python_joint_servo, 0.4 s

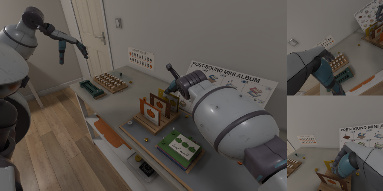R joints 128 48 -87 112 72 -42 81, 768 21 968, -7 68 -73, 99 12 1, 0, tips 23 49 151, 26 67 152, 9 54 91. L joints 10 77 71 125 89 -98 23, 490 527 1084, 0 0 -100, -100 0 0, 119, tips 21 14 152, 30 -130 154, 6 -130 154. Torso joints 267. Base. Camera 279 -374 1353, 53 65 -55, 76 -65 -3
right.servo_j([2.238, 0.832, -1.514, 1.960, 1.264, -0.728, 1.417])
right.gripper.move(0.000)
right.move_thumb(0.023, 0.049, 0.151)
right.move_index(0.026, 0.067, 0.152)
right.move_middle(0.009, 0.054, 0.091)
left.servo_j([0.173, 1.350, 1.233, 2.179, 1.552, -1.715, 0.402])
left.gripper.move(0.119)
left.move_thumb(0.021, 0.014, 0.152)
left.move_index(0.030, -0.130, 0.154)
left.move_middle(0.006, -0.130, 0.154)
torso.move(0.267)
base.move(0.000, 0.000, 0.000)

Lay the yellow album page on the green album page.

right.servo_j([2.200, 0.761, -1.492, 1.934, 1.060, -0.800, 1.827])
right.gripper.move(0.004)
right.move_thumb(0.021, 0.041, 0.153)
right.move_index(0.024, 0.075, 0.155)
right.move_middle(0.009, 0.055, 0.093)
